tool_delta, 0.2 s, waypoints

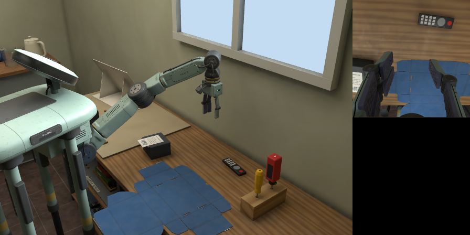R 140 700 1422, 0 100 0, 57 0 -82, 57. Base. Camera 980, -1 45 89, 100 3 0

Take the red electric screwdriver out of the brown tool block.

R500500500 B498492500
